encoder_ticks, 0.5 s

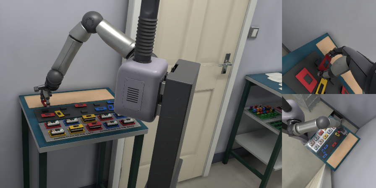R joints 123 1 11 101 79 35 -43, 536 -160 906, 0 0 -100, 75 -66 0, 55, tips 13 5 105, 20 72 105, 6 73 105, -9 36 47. Torso joints 835. Base. Camera -201 1023 1626, 21 -89 -41, -95 -28 13
3450,2065,2171,3199,2944,2449,1563,55,13,5,105,20,72,105,6,73,105,-9,36,47,835,0,0,2048

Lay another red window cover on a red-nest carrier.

3473,2283,2185,3290,2286,2270,1509,41,14,18,105,20,66,105,6,66,104,-9,36,47,834,0,0,2048
